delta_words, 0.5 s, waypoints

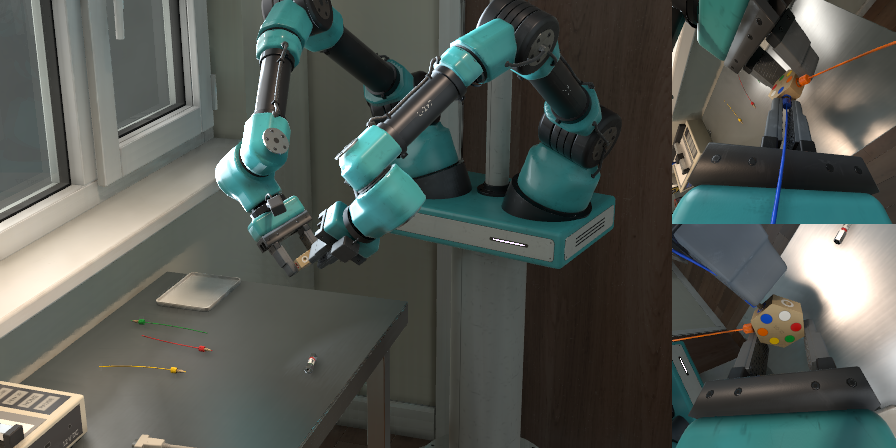R -73 715 1810, 54 77 -35, -80 33 -50, 45. L -41 683 1759, -63 65 43, 76 63 17, 8. Camera 1611, -1 34 94, 100 2 0

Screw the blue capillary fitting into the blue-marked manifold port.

R near 1 tipaway 0 close 10 L left 7 up 11 away 5 tipnear 39 cw 40 tipleft 26 close 8
